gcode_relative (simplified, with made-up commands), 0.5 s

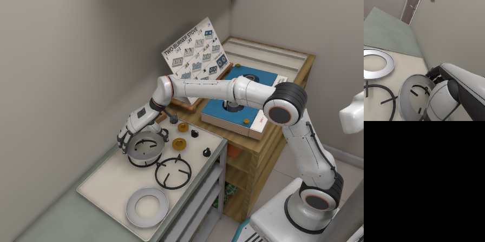R 630 365 96, 1 2 -100, 35 94 2, 136, tips 21 -23 171, 30 156 173, 6 156 174, -18 151 172, -39 148 145. Base. Camera -77 595 942, 60 -36 -71, -58 -81 -8

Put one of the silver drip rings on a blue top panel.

G91 G1 X0.0 Y-115.3 Z6.8 A-0.1 B0.1 C-9.5 S136.3
